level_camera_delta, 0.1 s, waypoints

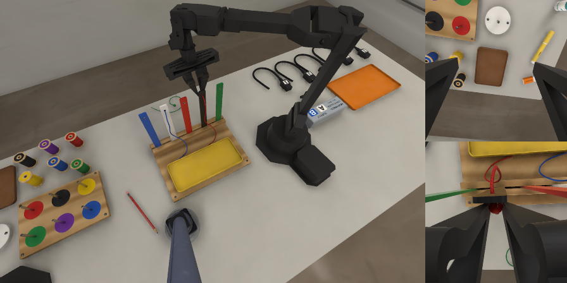R -41 439 423, 16 97 -19, -88 5 -48, 10. L -646 330 59, 0 100 -3, -83 -2 -56, 66. Camera 651, 0 87 50, 100 0 0

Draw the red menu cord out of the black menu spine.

R496498506501500500497 L500500500
